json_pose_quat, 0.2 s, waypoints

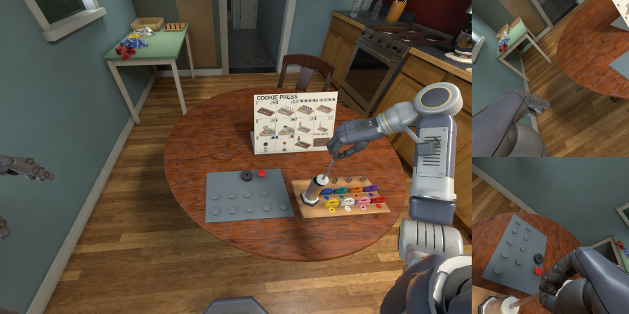R 481 -349 1059, 16 -1 -99, 26 97 3, 0, tips 16 38 124, 24 53 125, 6 53 125, -10 42 56, -22 42 51. L 322 369 1163, 0 0 -100, -100 0 0, 96, tips 15 12 123, 21 -106 124, 4 -106 125, -13 -107 122, -28 -104 102. Base. Camera 112 -6 1473, 68 -6 -73, -8 -100 0
{"right": {"position": [0.481, -0.349, 1.059], "rotation": [0.082, 0.130, 0.988, 0.006], "gripper": 0.000, "thumb": [0.016, 0.038, 0.124], "index": [0.024, 0.053, 0.125], "middle": [0.006, 0.053, 0.125], "ring": [-0.010, 0.042, 0.056], "little": [-0.022, 0.042, 0.051]}, "left": {"position": [0.322, 0.369, 1.163], "rotation": [0.000, 0.707, -0.707, 0.001], "gripper": 0.096, "thumb": [0.015, 0.012, 0.123], "index": [0.021, -0.106, 0.124], "middle": [0.004, -0.106, 0.125], "ring": [-0.013, -0.107, 0.122], "little": [-0.028, -0.104, 0.102]}, "base": [0.000, 0.000, 0.000]}

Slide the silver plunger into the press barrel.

{"right": {"position": [0.480, -0.349, 1.053], "rotation": [0.099, 0.130, 0.987, 0.011], "thumb": [0.017, 0.047, 0.121], "index": [0.022, 0.048, 0.124], "middle": [0.006, 0.048, 0.123], "ring": [-0.011, 0.042, 0.056], "little": [-0.021, 0.041, 0.052]}}
